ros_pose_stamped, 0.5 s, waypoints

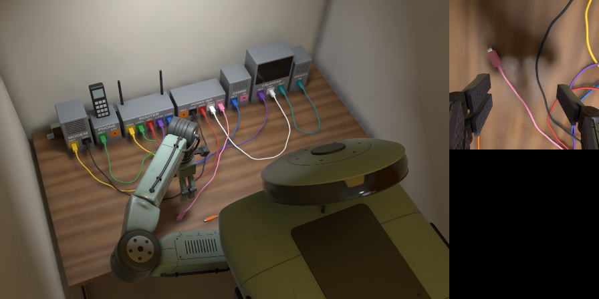R 552 138 896, 1 3 -100, 99 10 1, 78. Base. Camera -213 396 2123, 54 -28 -79, -39 -92 6
pose: {position: {x: 0.5524, y: 0.1384, z: 0.8963}, orientation: {x: -0.670, y: -0.742, z: -0.015, w: 0.009}}
gripper: {position: 0.0783}
base: {forward: 0.0000, left: 0.0000, turn_left: 0.000}

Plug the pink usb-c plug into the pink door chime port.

pose: {position: {x: 0.5121, y: 0.1762, z: 0.8636}, orientation: {x: -0.572, y: -0.820, z: -0.009, w: 0.012}}
